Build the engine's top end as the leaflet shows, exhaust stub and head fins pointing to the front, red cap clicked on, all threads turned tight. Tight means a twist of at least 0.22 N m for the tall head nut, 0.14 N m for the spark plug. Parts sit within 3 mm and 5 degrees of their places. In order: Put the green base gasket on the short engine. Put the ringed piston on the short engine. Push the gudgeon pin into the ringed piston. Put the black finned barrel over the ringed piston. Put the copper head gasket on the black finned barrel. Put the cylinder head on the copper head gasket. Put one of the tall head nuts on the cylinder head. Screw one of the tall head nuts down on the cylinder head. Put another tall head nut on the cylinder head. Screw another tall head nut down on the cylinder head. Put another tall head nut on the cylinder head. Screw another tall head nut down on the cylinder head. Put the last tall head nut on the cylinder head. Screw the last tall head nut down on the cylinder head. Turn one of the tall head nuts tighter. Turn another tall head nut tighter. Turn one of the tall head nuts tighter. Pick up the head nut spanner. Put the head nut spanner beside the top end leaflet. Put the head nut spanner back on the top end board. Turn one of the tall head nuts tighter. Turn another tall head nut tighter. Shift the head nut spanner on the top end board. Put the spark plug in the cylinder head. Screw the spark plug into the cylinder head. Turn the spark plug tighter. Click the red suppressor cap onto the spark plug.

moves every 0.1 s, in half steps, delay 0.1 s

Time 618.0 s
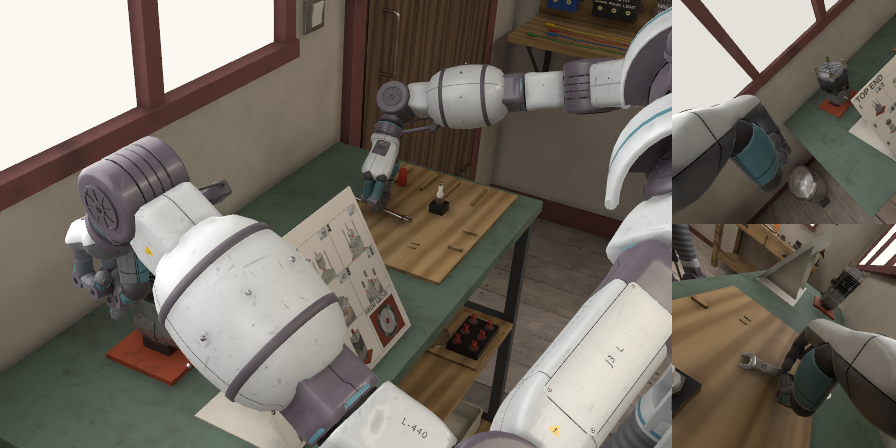C532 R532753694496600493456491411000t525542634i528569636m508555584e640672684 L437661463500600500567500426000t529445600i526439654m508445593e537657387

Rt500505497i500496498m500500499
Rt501508496i501494497m500500498
Rm500500497
Rt501509496i501492497m500501497
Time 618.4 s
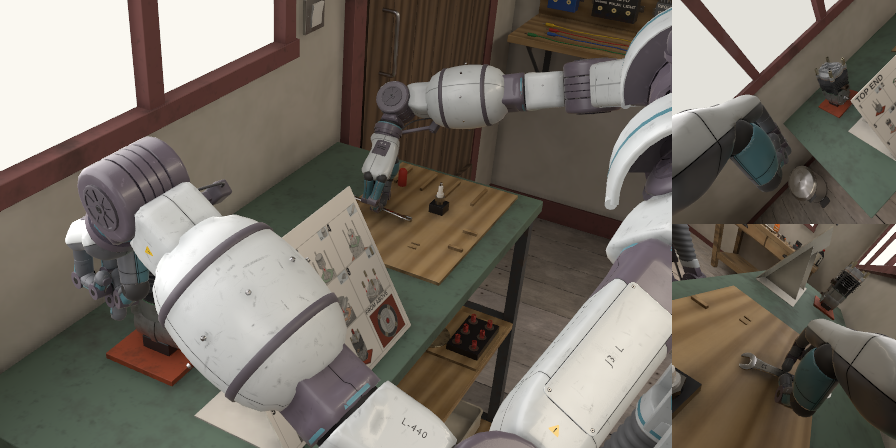C532 R532753694496600492456491411000t524542634i528569636m508555583e640672684 L437661463500600500567500426000t529445600i526439654m508445593e537657387

Rm500501497
Ri501492496
hold
hold
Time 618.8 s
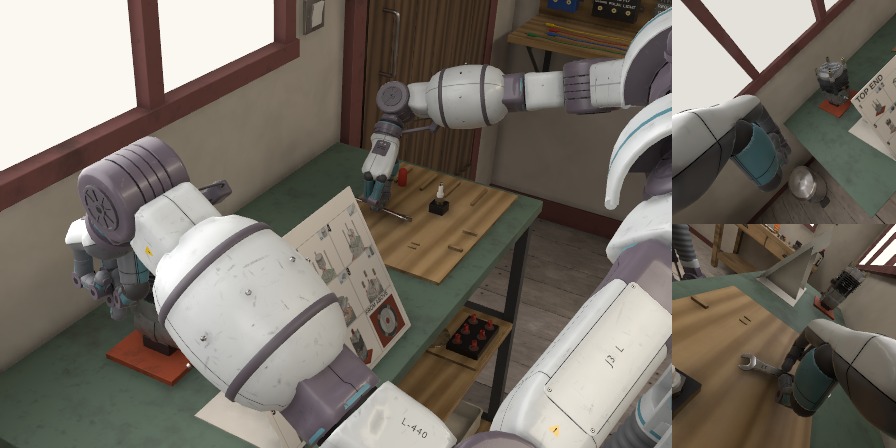C532 R532753694496600492456491411000t524542634i527568636m508556579e640672684 L437661463500600500567500426000t529445600i526439654m508445593e537657387

R500496500
R500492500
R500488500
R500486500
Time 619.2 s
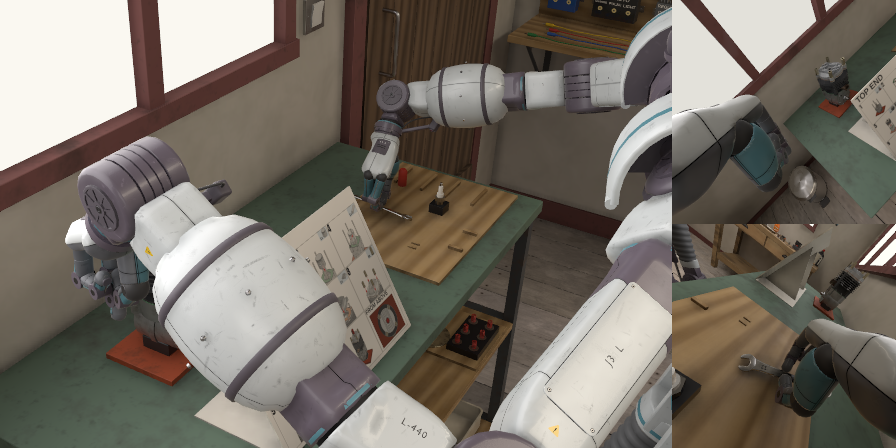C532 R532752694496600492456491411000t524542634i527568636m508556579e640672684 L437661463500600500567500426000t529445600i526439654m508445593e537657387

hold
hold
hold
R509498484504494493500
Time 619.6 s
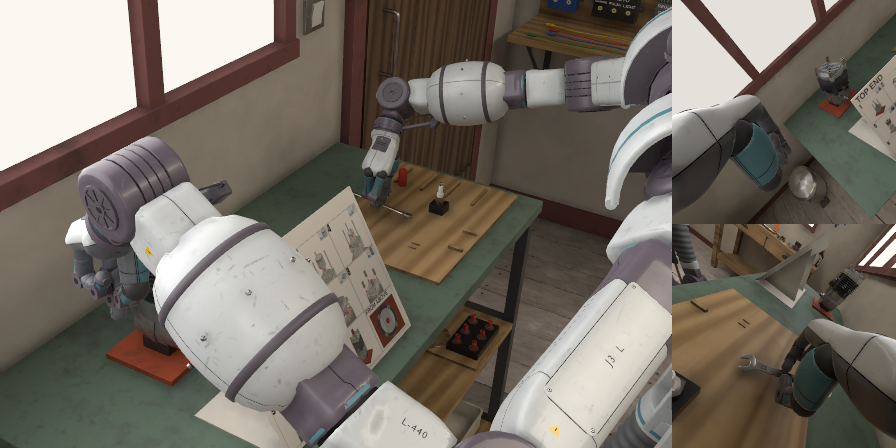C532 R532751694496600492456491411000t524542634i527568636m508556579e641671684 L437661463500600500567500426000t529445600i526439654m508445593e537657387

R521494468508486483500t502510495i501493497m500500499
R528492460509482478500
R529492462507480480500
R532496461506476484500
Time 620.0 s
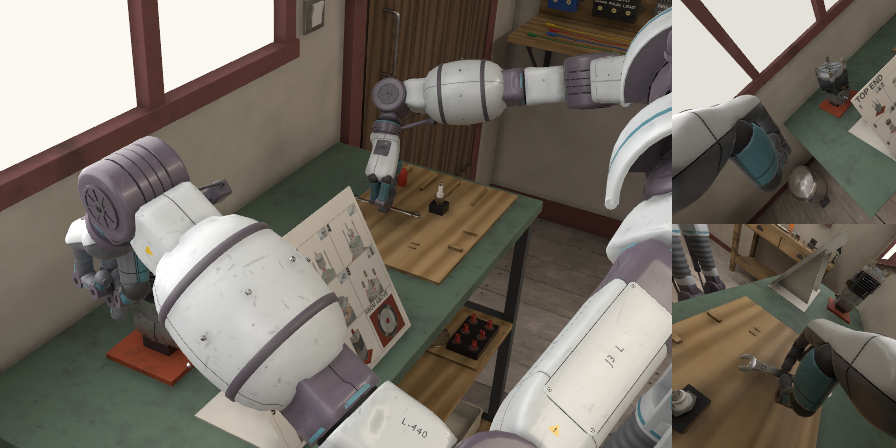C532 R537750688507600498464500407000t524542634i527568636m508556578e640670685 L437661463500600500567500426000t529445600i526439654m508445593e537657387

R535498464505472488500
R537498468501470493500
R535498473500470497500
R535500473500468497500e507490504
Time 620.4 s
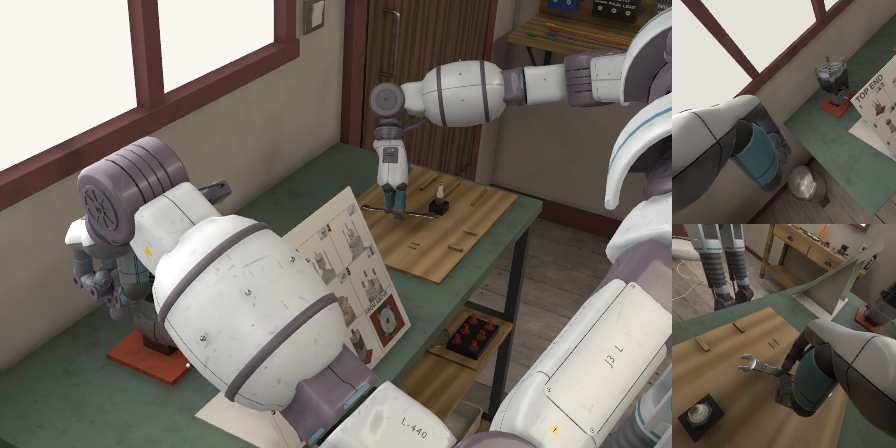C532 R543749681514599503481505402000t524542634i527568636m508556578e641668686 L437661463500600500567500426000t529445600i526439654m508445593e537657387

R537500474500468497500
R535498475499470499500
R535500475499470499500
R535500475500470500500
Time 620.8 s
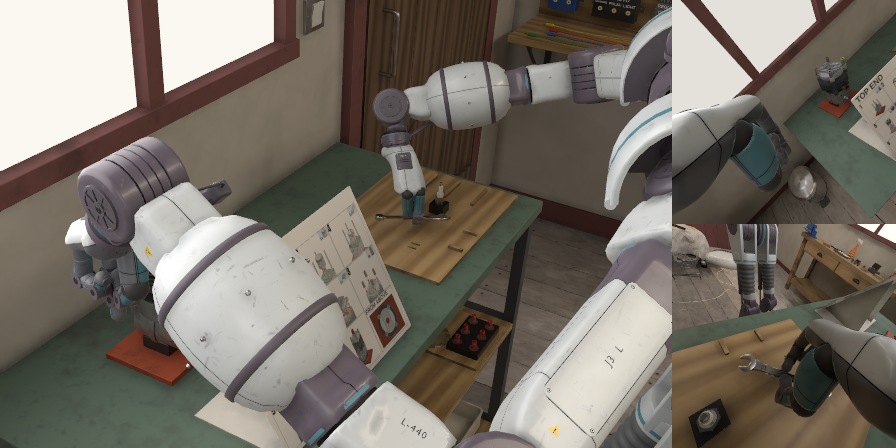C532 R552749675513599506507506400000t524542634i527568636m508556578e643666686 L437661463500600500567500426000t529445600i526439654m508445593e537657387

R536500478500468500500
R534498483499468499500
R533500487499470499500
R532500488499470499500
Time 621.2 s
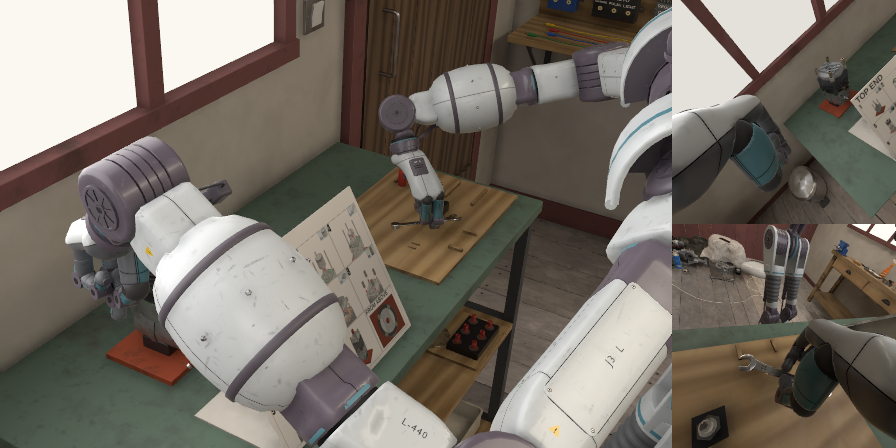C532 R558749672511599509527506404000t524542634i527568636m508556578e646665687 L437661463500600500567500426000t529445600i526439654m508445593e537657387

R532500491500470497500
R531500493501470499500
R531498493500470500500
R532498494500470500500
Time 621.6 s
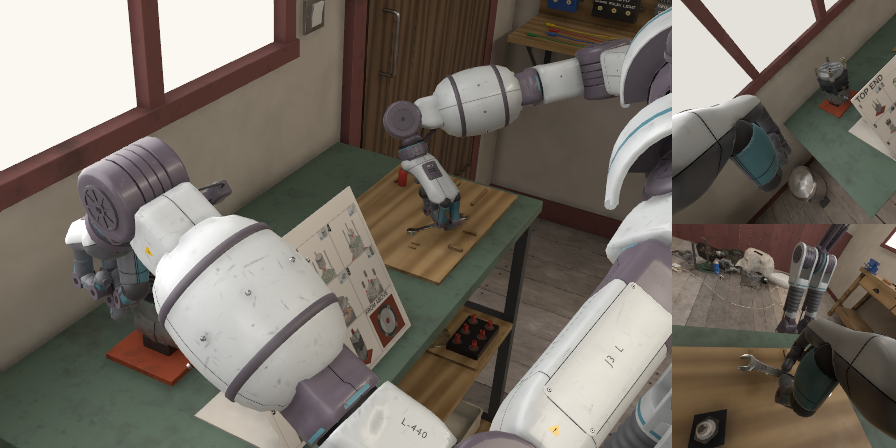C532 R566750670509599512549506413000t524542634i527568636m508556578e648664687 L437661463500600500567500426000t529445600i526439654m508445593e537657387

R534500493500470497500
R532500491500470497500
R531500493500470500500
R527502497500474500500
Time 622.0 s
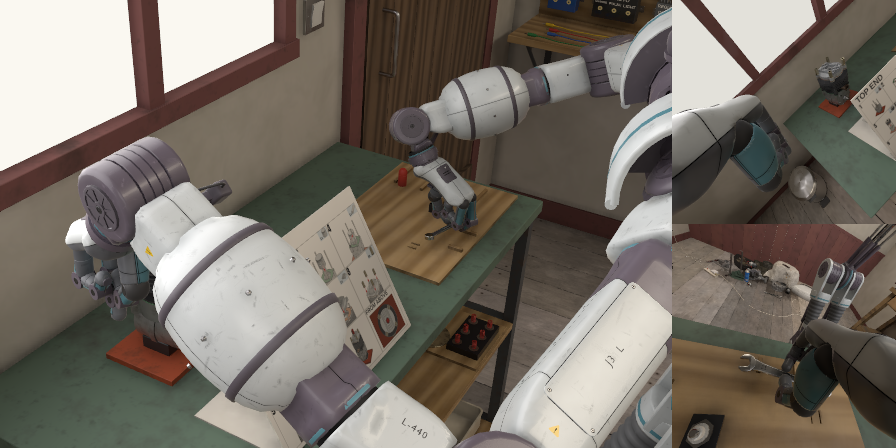C532 R572749668507599514567506426000t524542634i527568636m508556578e650662688 L437661463500600500567500426000t529445600i526439654m508445593e537657387

R524504497501476499500
R520506499501480499500
R516506501500484500500
R509504502499490499500t502511494i501494497
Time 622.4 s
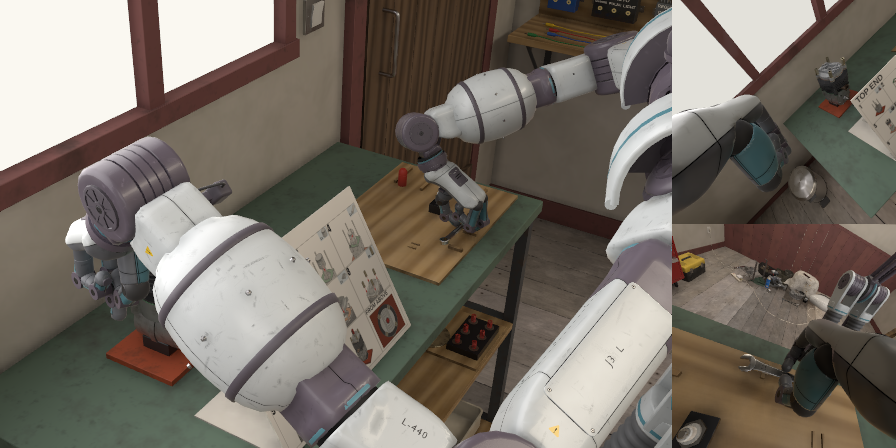C532 R577751668504599515579506438000t524542634i527568636m508556578e652661688 L437661463500600500567500426000t529445600i526439654m508445593e537657387

hold
R500500500
hold
hold
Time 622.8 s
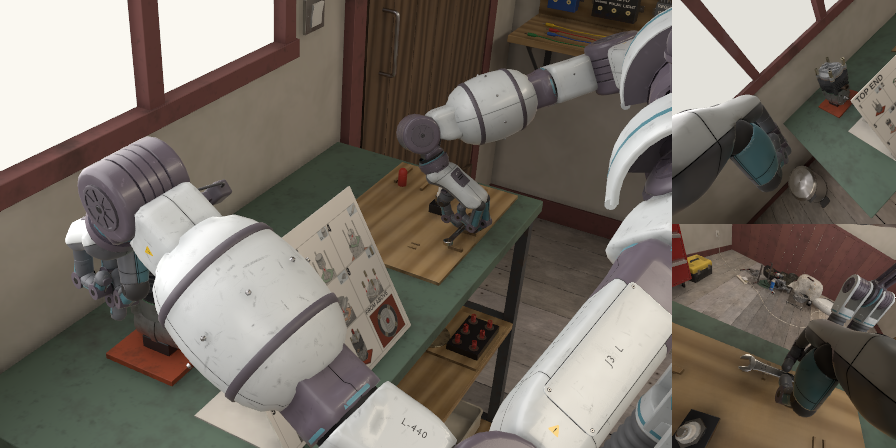C532 R578751668505599515581505441000t524542634i527568636m508556578e652661688 L437661463500600500567500426000t529445600i526439654m508445593e537657387

hold
R501504499
R503508497
R505512497
R505512497
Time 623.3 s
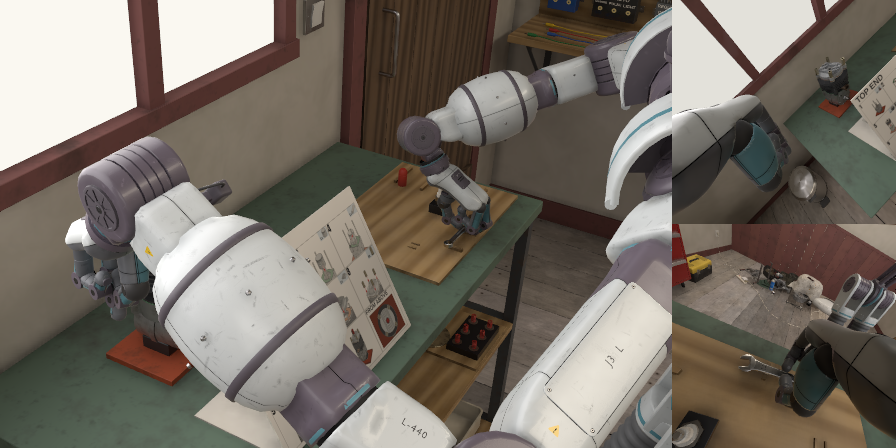C532 R578752668505599515580505441000t524542634i527568636m508556578e653661688 L437661463500600500567500426000t529445600i526439654m508445593e537657387

R504512498
R501512499e497498500
R500510500
R500506500
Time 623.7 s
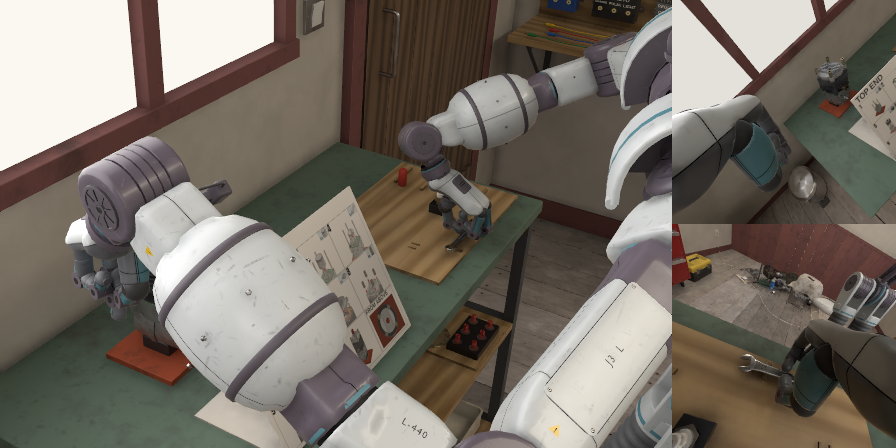C532 R579755668505599515580505441000t524542634i527568636m508556578e652662688 L437661463500600500567500426000t529445600i526439654m508445593e537657387

R501504499
R500502500
hold
hold
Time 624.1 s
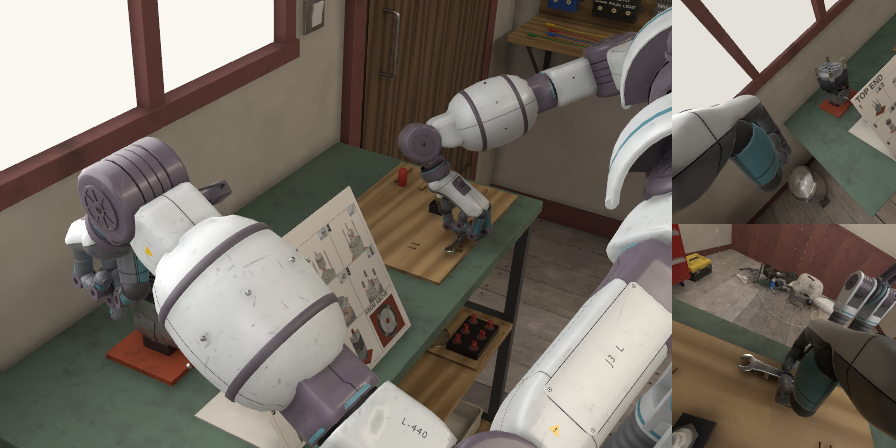C532 R579756668505599515580505441000t524542634i527568636m508556578e652662688 L437661463500600500567500426000t529445600i526439654m508445593e537657387

hold
Rt502505497i501497499
Rt500500501i500499500
Rt500499500i500501500
hold
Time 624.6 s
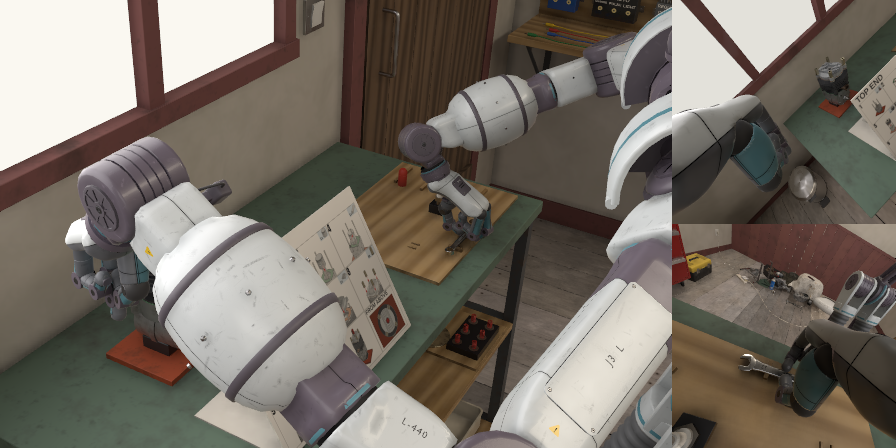C532 R579756668505599515580505441000t524542634i527569636m508556578e652662688 L437661463500600500567500426000t529445600i526439654m508445593e537657387

Rt500498499i500502499
Ri500502500
Rt500495500i499506500m500500502
Rt500493500i498510500m500499507
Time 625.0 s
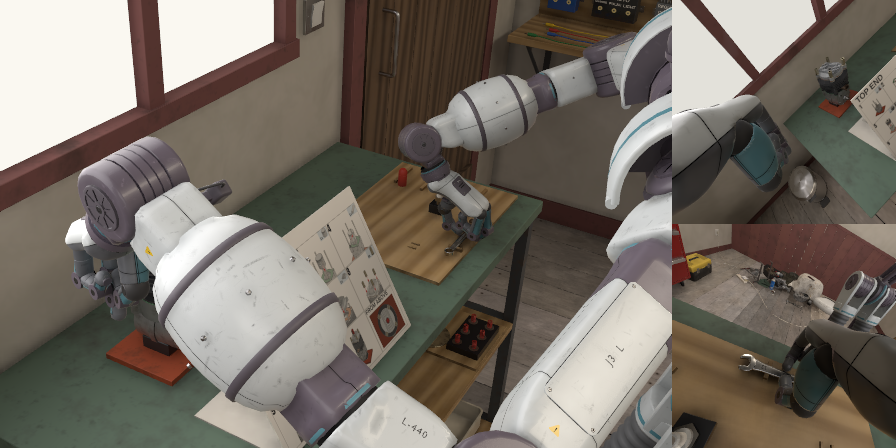C532 R579756668505599515580505441002t524540633i527570636m508556578e652662688 L437661463500600500567500426000t529445600i526439654m508445593e537657387

Ri499509499
Rt500497500m500500507
Rt501501500m500500507
Rm500500507
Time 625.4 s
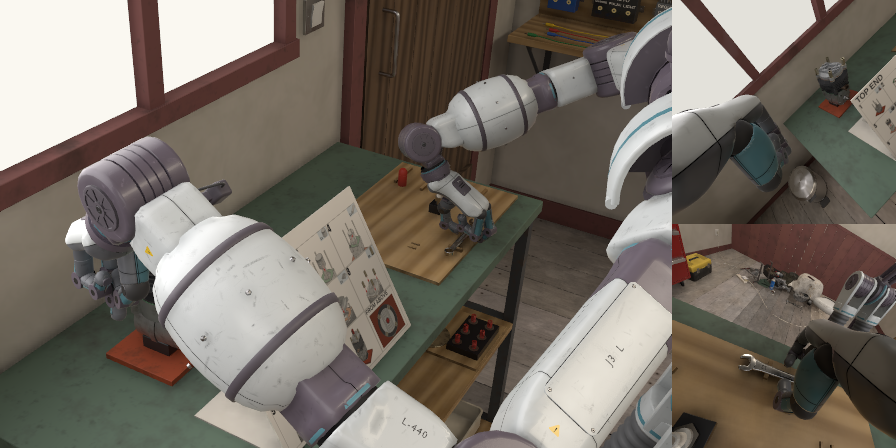C532 R579756668505599515580505441013t524534633i526580635m508555585e652662688 L437661463500600500567500426000t529445600i526439654m508445593e537657387

hold
hold
R500496500m500500501
R500490500
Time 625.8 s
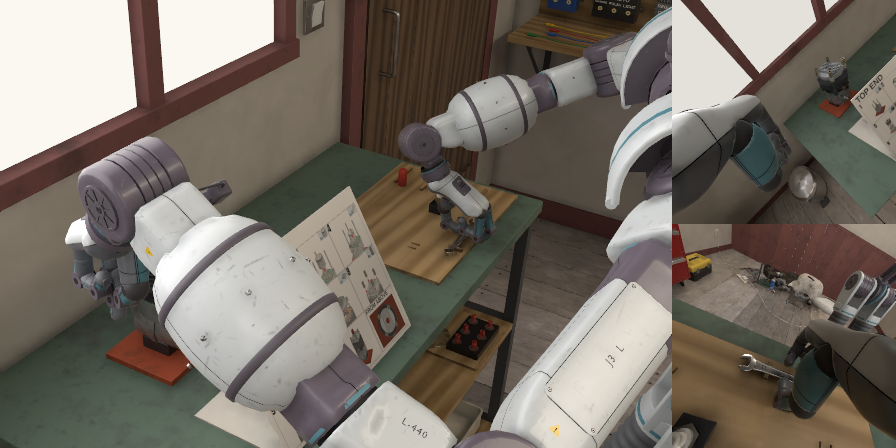C532 R579756668505599515580505441012t524535633i526581635m508555592e652662688 L437661463500600500567500426000t529445600i526439654m508445593e537657387

R500480500
R500472500
R500462500
R500456500
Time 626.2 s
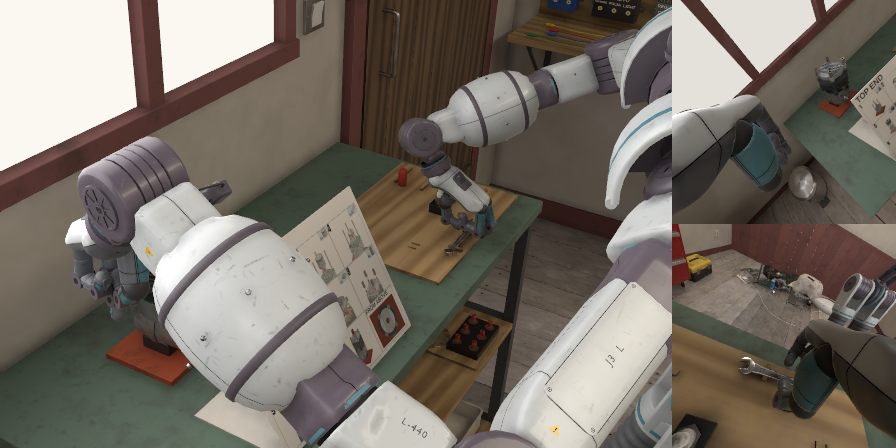C532 R579752668504599515580505441012t524536633i526581635m508555593e653660689 L437661463500600500567500426000t529445600i526439654m508445593e537657387

R499456501
R500460500
R500470500500500500500
R499480501
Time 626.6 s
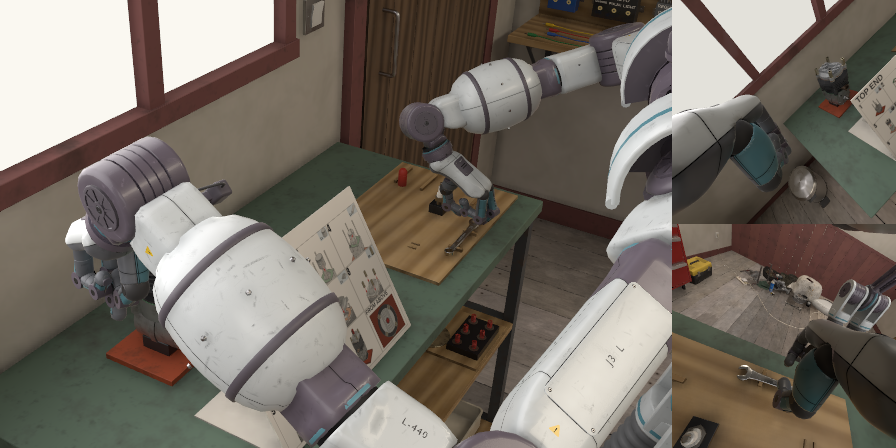C532 R579743667504599515580505441012t524536633i526581635m508555593e654656690 L437661463500600500567500426000t529445600i526439654m508445593e537657387

R500490500
hold
R500500500
hold
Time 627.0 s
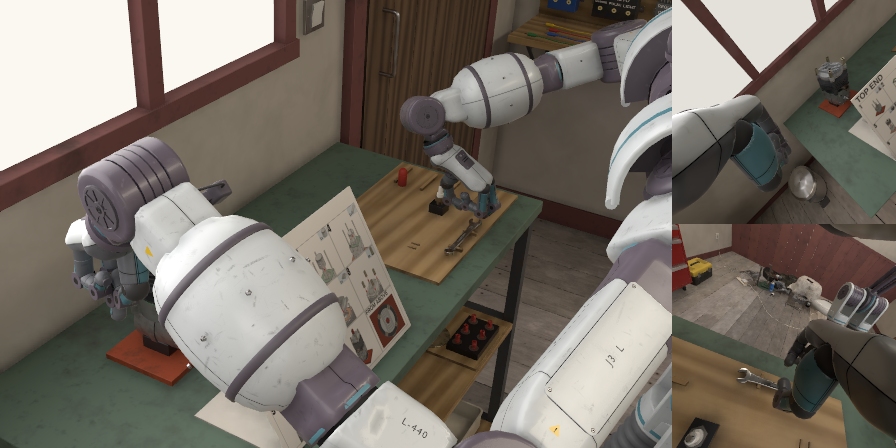C532 R579740668504599515580506441012t524536633i526581635m508555593e655655690 L437661463500600500567500426000t529445600i526439654m508445593e537657387

hold
Rt500499501i499502502
Rt500491510i497511512
Rt500476519i496529519
Rt498459518i496541515
Rt500461509i499535505
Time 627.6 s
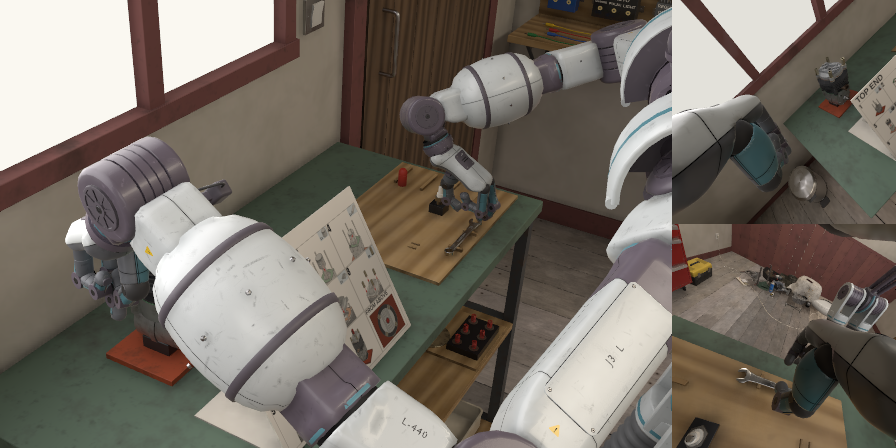C532 R579740668504599515580506441027t525527643i523593648m508555593e655655690 L437661463500600500567500426000t529445600i526439654m508445593e537657387

Rt498475500i500517499
Rt498489497i501507498
Ri500503499
hold
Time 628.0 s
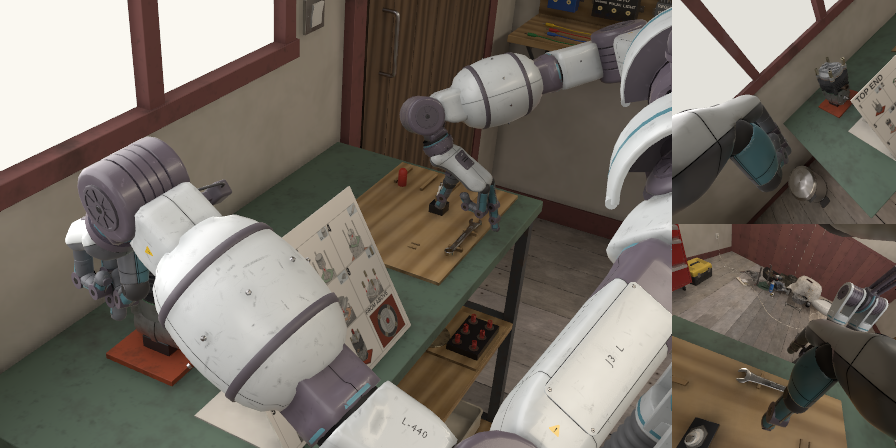C532 R579740668504599515580506441081t523489653i521627653m508555593e655655690 L437661463500600500567500426000t529445600i526439654m508445593e537657387

Rt500499500
hold
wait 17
R500496500t500503501i500497501
R500470500t500509502i500490502
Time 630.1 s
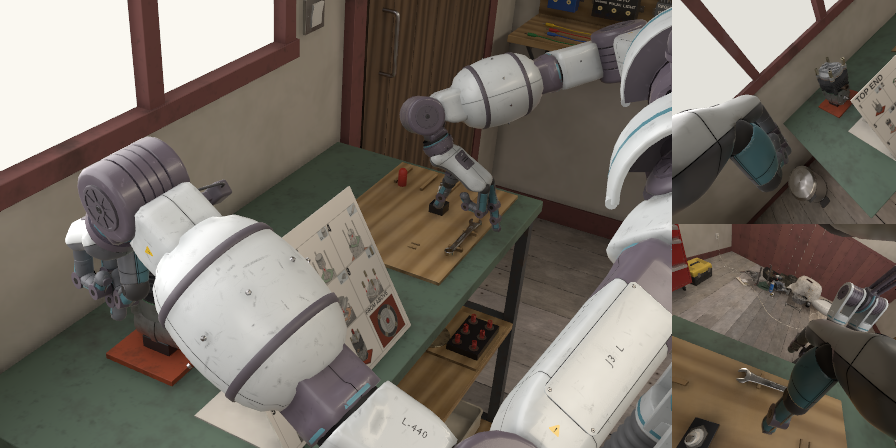C532 R579740668504599515580506441085t522486652i522629653m508555593e655655690 L437661463500600500567500426000t529445600i526439654m508445593e537657387

R499440501500502500500t500512501i500486502
R497420506499510501500t500513501i500486501
R498424511499520501500t500511500i500488500
R494450519497530503500t500510500i500489500
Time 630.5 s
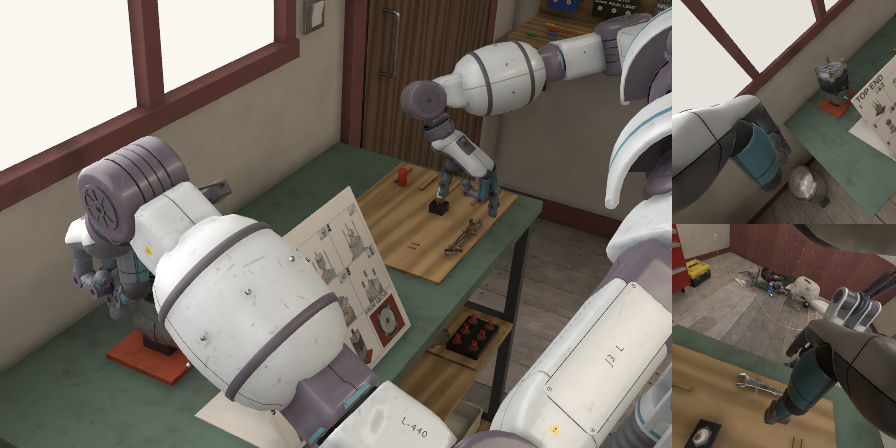C532 R579730668504599515579506439066t522498653i522615655m508555593e657650691 L437661463500600500567500426000t529445600i526439654m508445593e537657387

R494484522495536503500t500511500i500489500
R494504524495540503500t500511500i500489500
R491506525496540504500t500510500i500489500
R491504525495540506500t500510500i500489500
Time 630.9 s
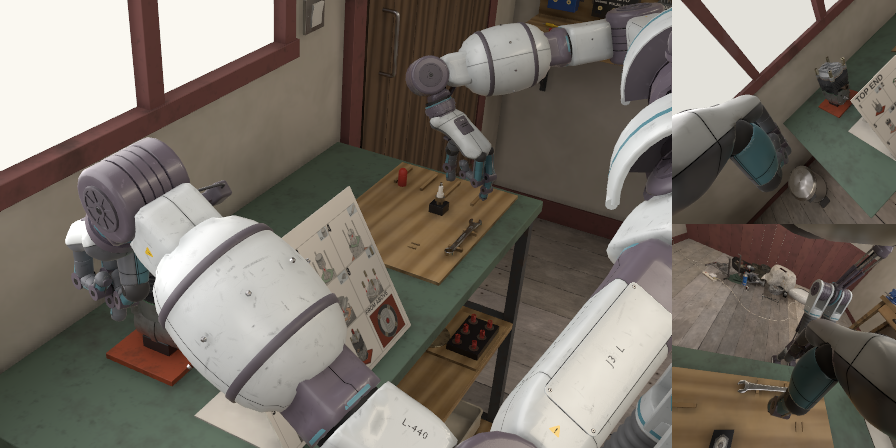C532 R578724672505599511561506421047t522511654i522602655m508555593e661645692 L437661463500600500567500426000t529445600i526439654m508445593e537657387

R493502523495538506500t500509500i501489500
R496504523495538506500t500509500i501489500
R496504523496540504500t500509500i501489500
R496504523496540504500t500510500i501495500
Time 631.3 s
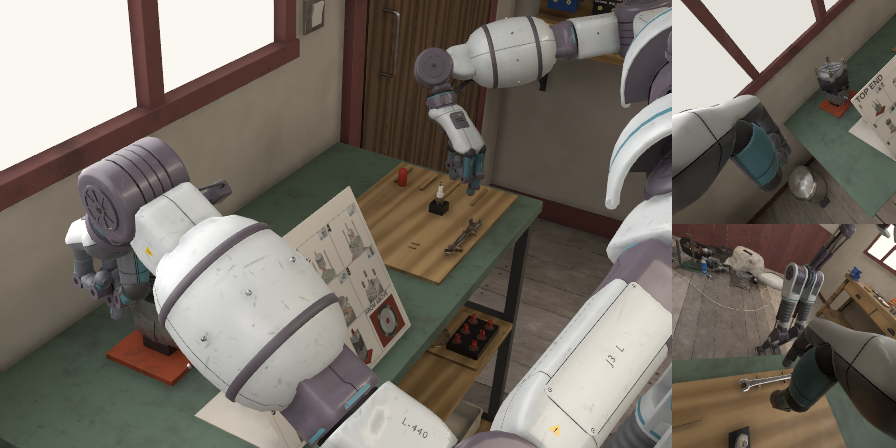C532 R576724676504600507537505407029t522522654i522588655m509555593e665641692 L437661463499600500567500426000t529445600i526439654m508445593e537657387

R494504524495540506500t500510500i501495500
R494502524496540507500t500501499
R496504523497540506500t500504499i501491499m500500498
R494504522497538506500t500502500i500499500m500500501
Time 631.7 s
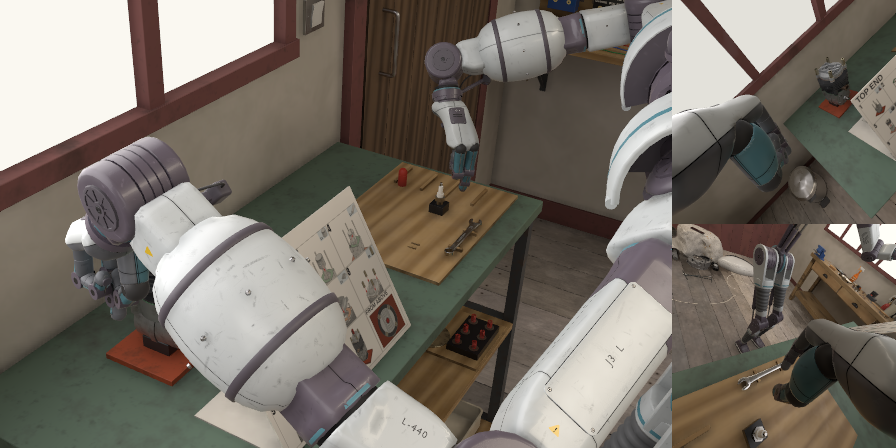C532 R575725681503600503511502401016t522532654i524582655m509555593e670636691 L437661463500600500567500426000t529445600i526439654m508445593e537657387

R494504522496538504500m500500501
R493504523497540503500t500503500
R493504523497540503500t500503499i500497499m500500499
R496504523499540504500t499502500i499500500m500499500
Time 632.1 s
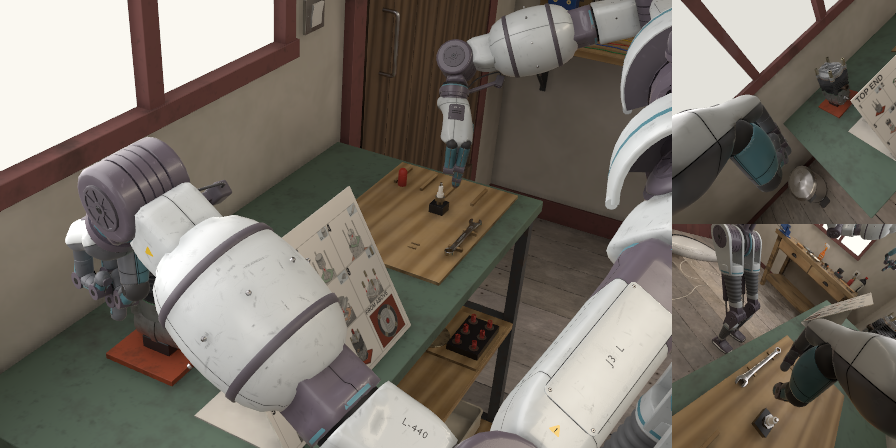C532 R573726686501600500479500402012t522534653i524579655m509555593e674631691 L437661463500600500567500426000t529445600i526439654m508445593e537657387

R496502523500540503500m500499500
R494504522499540501500m500500501
R493504520499540501500
R494504522500540503500i500501500
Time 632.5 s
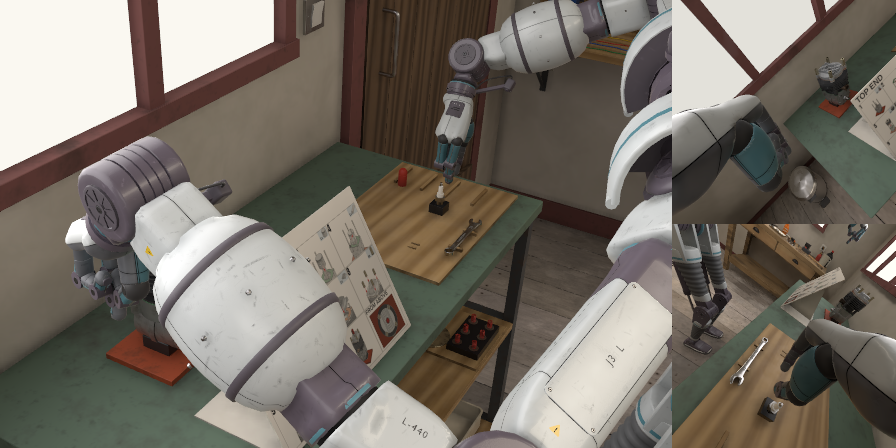C532 R571726691499600499452499412010t521536653i523579655m509554593e677625690 L437661463499600500567500426000t529445600i526439654m508445593e537657387

R494504522500538503500
R495504520500538503500
R494504522499540501500
R494504522499540501500m500500499
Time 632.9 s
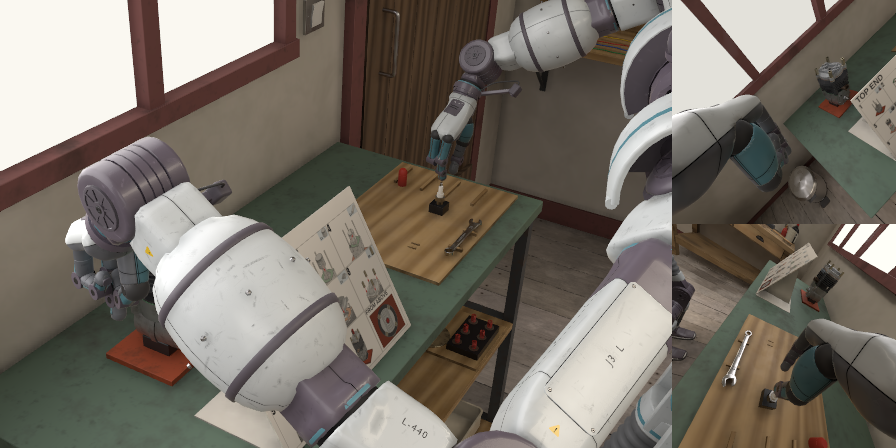C532 R570727695498600499429498430010t521536653i523580655m509554594e680620690 L437661463500600500567500426000t529445600i526439654m508445593e537657387

R494504522500538503500
R497502516500530503500e512484495
R498502509500522503500e508494497
R497500506500512503500
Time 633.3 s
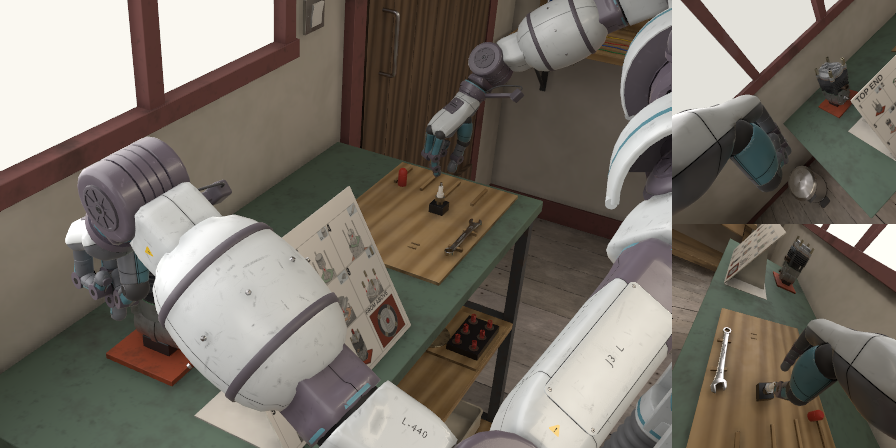C532 R569728700497600498413496451011t521536653i523580655m509554593e682616689 L437661463500600500567500426000t529445600i526439654m508445593e537657387

hold
hold
hold
hold
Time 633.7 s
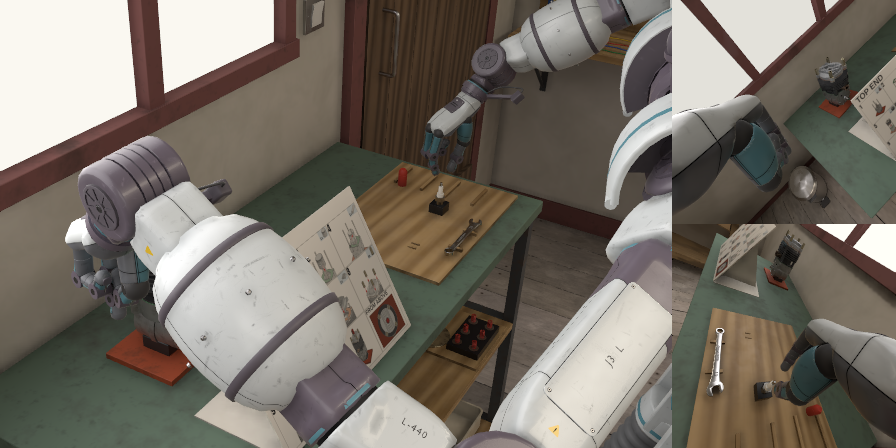C532 R568728700496600498410495456011t521536653i523580655m509554593e683615689 L437660463499600500567500426000t529445600i526439654m508445593e537657387

hold
R500514500500494500500
R500530500500492497500
R500536500500494497500
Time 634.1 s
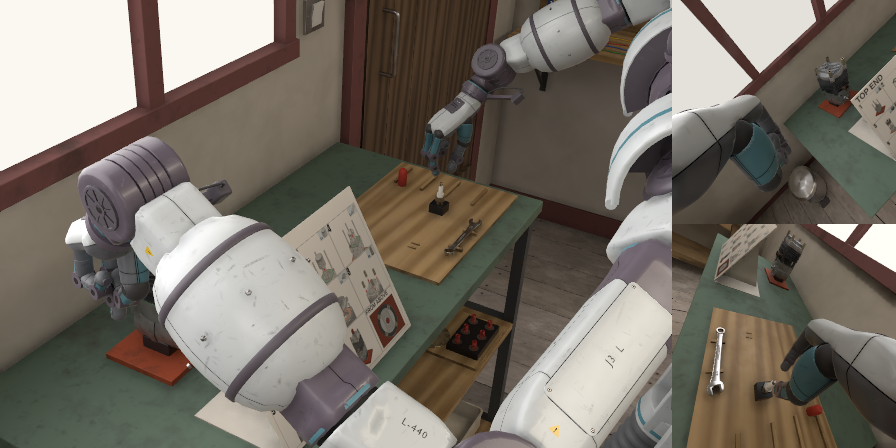C532 R568729700496600498411495454011t521536653i523580655m509554593e682616689 L437661463499600500567500426000t529445600i526439654m508445593e537657387

R500530500
R500526500
R501526499
R501528499
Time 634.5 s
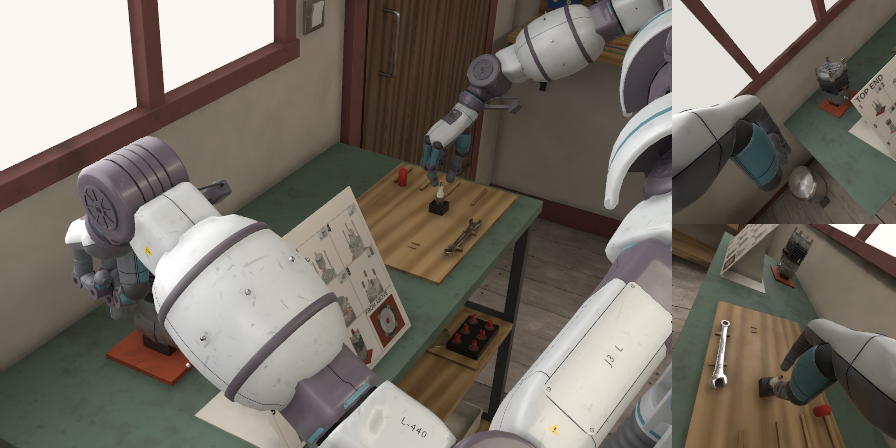C532 R568735701497600498412496452011t521536653i523580655m509554593e680621690 L437661463500600500567500426000t529445600i526439654m508445593e537657387

R500526500
R499516501
hold
hold
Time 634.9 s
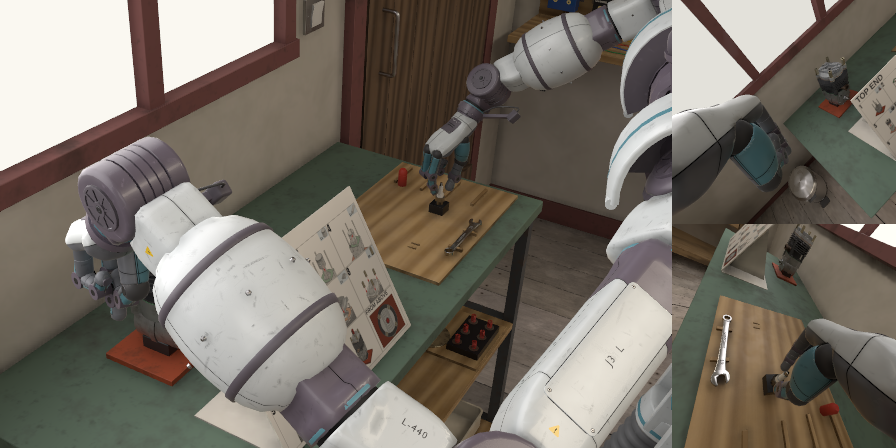C532 R568740700497600498412496452011t521536653i523580655m509554593e679624690 L437661463500600500567500426000t529445600i526439654m508445593e537657387

hold
Rt500504500i500497500
Rt500506500i500496500
R500500500i500495500
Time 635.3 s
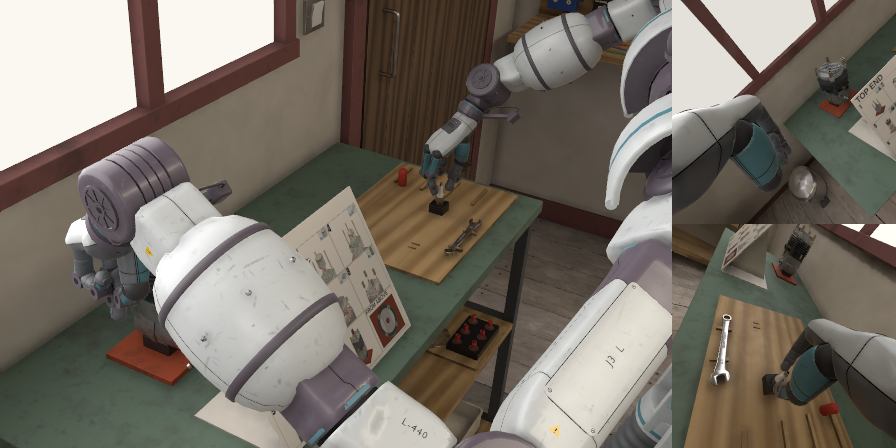C532 R568740700497600498412496452010t521537653i523579655m509554593e679624690 L437661463500600500567500426000t529445600i526439654m508445593e537657387

Rt500505500i500495500
Rt500505500i500495500
Rt500505500i500495500
Rt500505500i501495500
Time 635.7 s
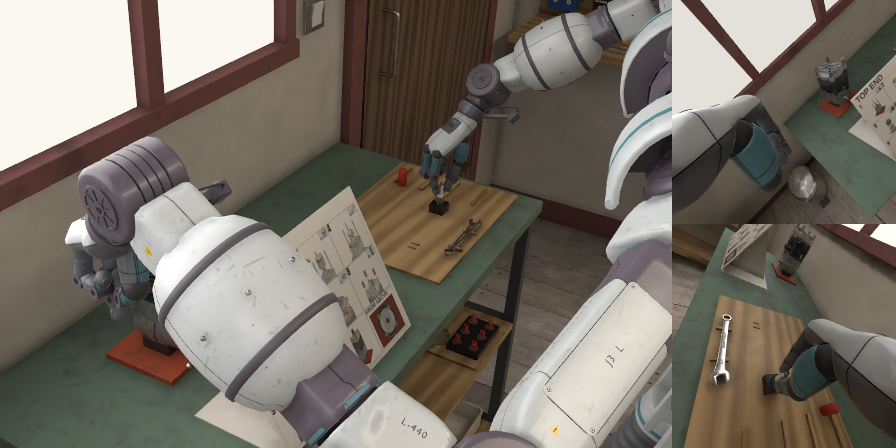C532 R568740700497600498412496452000t521543653i524574655m509554593e679624690 L437661463500600500567500426000t529445600i526439654m508445593e537657387

Rt500502499i500497499
Rt501506497i501493497m500500498
Rt501510496i502489496m500499496
Rt502512496i502489496
